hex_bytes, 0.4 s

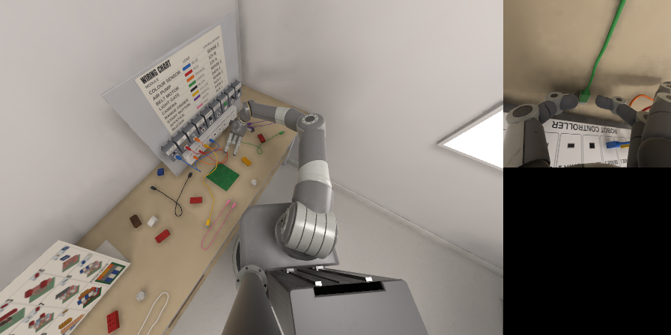R -134 908 702, -44 90 -4, -5 -7 -100, 27, tips 0 -27 158, 30 123 159, 0 24 160, -30 124 158. Base. Head -4 62. Camera 925, 0 88 47, 100 0 0

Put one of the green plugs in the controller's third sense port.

81A7F988D8027FD80BD36800800800800800800800800800800800800800800800800800
